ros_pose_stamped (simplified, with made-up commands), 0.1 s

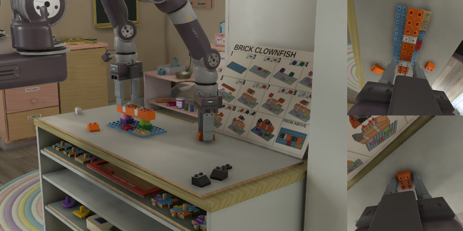R 539 -229 27, 0 0 -100, -45 -89 0, 46. L 443 39 96, 0 0 -100, -100 -4 0, 46. Base. Camera -455 -1345 472, 60 76 -25, 79 -62 -1
right_pose: {position: {x: 0.5387, y: -0.2287, z: 0.0271}, orientation: {x: -0.973, y: 0.230, z: 0.002, w: 0.001}}
right_gripper: {position: 0.0457}
left_pose: {position: {x: 0.4432, y: 0.0389, z: 0.0956}, orientation: {x: -0.721, y: 0.693, z: 0.001, w: 0.002}}
left_gripper: {position: 0.0460}
base: {forward: 0.0000, left: 0.0000, turn_left: 0.000}

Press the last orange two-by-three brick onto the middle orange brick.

right_pose: {position: {x: 0.5393, y: -0.2283, z: 0.0249}, orientation: {x: -0.973, y: 0.230, z: 0.001, w: 0.001}}
left_pose: {position: {x: 0.4434, y: 0.0389, z: 0.0954}, orientation: {x: -0.721, y: 0.692, z: 0.001, w: 0.002}}
base: {forward: 0.0001, left: 0.0000, turn_left: 0.000}
